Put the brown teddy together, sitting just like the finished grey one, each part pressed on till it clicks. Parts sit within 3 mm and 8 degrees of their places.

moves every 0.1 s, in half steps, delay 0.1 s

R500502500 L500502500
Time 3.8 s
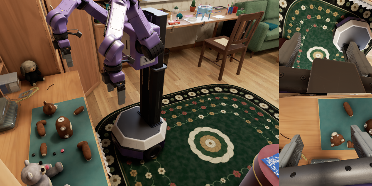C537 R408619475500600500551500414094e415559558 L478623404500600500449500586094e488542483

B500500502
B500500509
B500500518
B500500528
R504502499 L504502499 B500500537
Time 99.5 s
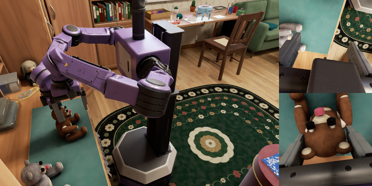C537 R409655409503600500551499414078e414590492 L436627387500600500592500539094e510580348

R500502500
R500504500500500500516
hold
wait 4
R500498500
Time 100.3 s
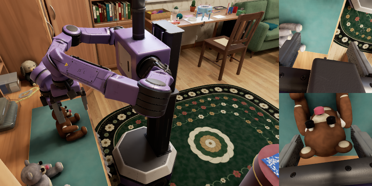C537 R409655409503600500551499414094e414590492 L436627387500600500592500539094e510580348

R500478500
R500454500
R500426500
R501412502
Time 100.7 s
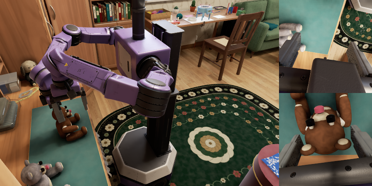C537 R409651409503600500551499414094e415588492 L436627387500600500592500539094e510580348

R502416506
R506430515
R517434541
R527432567
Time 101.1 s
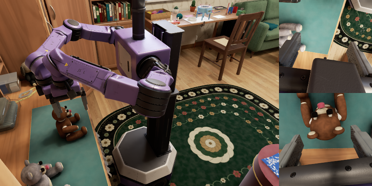C537 R409639410503600500551499414094e416582493 L436627387500600500592500539094e510580348

R533434582
R534444580
R526466557500500500500
R515484533
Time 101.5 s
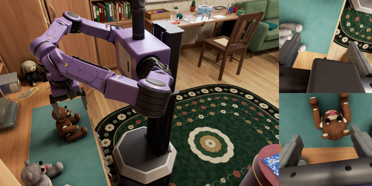C537 R413629420503600500551498414094e414576504 L436627387500600500592500539094e510580348

hold
hold
hold
hold
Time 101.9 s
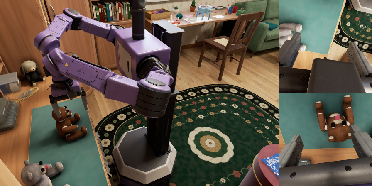C537 R415627424503600500551498414094e413574508 L436627387500600500592500539094e510580348

hold
hold
hold
hold
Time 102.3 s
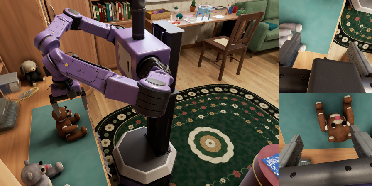C537 R415627424503600500551498414094e413574508 L436627387500600500592500539094e510580348

hold
hold
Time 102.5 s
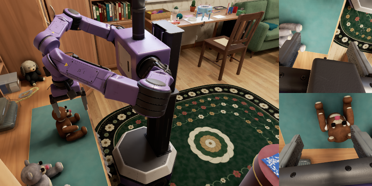C537 R415627424503600500551498414094e413574508 L436627387500600500592500539094e510580348

hold
hold
hold
R500502500
done
